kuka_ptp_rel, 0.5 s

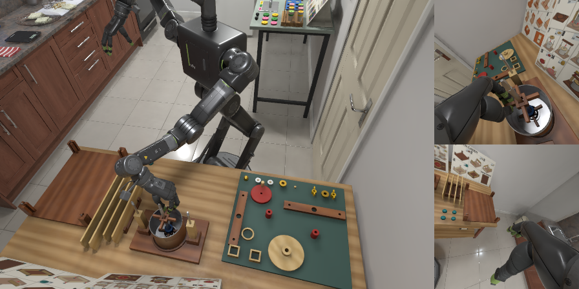R joints 40 115 -3 138 107 -72 44, 273 -319 436, 0 0 -100, 100 0 0, 96, tips 15 -12 123, 21 106 124, 4 106 125, -13 107 122, -28 104 102. L joints 55 -7 21 56 -62 -114 107, 538 361 164, 11 11 -99, 68 -73 -1, 3, tips 15 -37 125, 24 -54 126, 7 -56 125, -10 -43 56, -22 -42 51. Torso joints 372. Base. Camera 696 861 1042, -42 -52 -74, -74 67 -4

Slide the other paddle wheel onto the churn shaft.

R: PTP_REL {A1 0.18, A2 -0.06, A3 -0.24, A4 0.01, A5 -0.07, A6 0.00, A7 -0.06}
L: PTP_REL {A1 -2.50, A2 2.98, A3 -5.76, A4 -2.67, A5 8.26, A6 0.23, A7 5.23}
L: GRIP(0.5)
